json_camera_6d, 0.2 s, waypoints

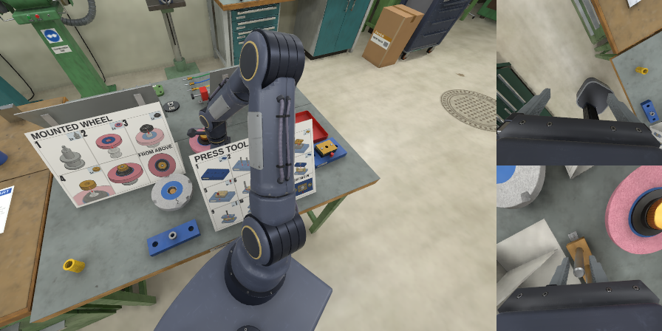R -107 -24 816, 0 58 81, -4 -81 58, 38. L -601 408 216, 0 58 82, 23 -79 56, 110. Base. Head -52 55. Camera 739, 0 -58 -82
{"right": {"position": [-0.107, -0.024, 0.816], "rotation": [-0.999, 0.031, -0.023, -0.039, -0.813, 0.581], "gripper": 0.038}, "left": {"position": [-0.601, 0.408, 0.216], "rotation": [-0.974, -0.188, 0.129, 0.228, -0.795, 0.562], "gripper": 0.110}, "base": [0.000, 0.000, 0.000], "head": [-0.902, 0.954]}

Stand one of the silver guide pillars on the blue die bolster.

{"right": {"position": [-0.107, -0.025, 0.816], "rotation": [-0.999, 0.030, -0.024, -0.039, -0.813, 0.580], "gripper": 0.000}, "left": {"position": [-0.601, 0.408, 0.216], "rotation": [-0.974, -0.188, 0.129, 0.228, -0.795, 0.563], "gripper": 0.110}, "base": [0.000, 0.000, 0.000], "head": [-0.901, 0.954]}
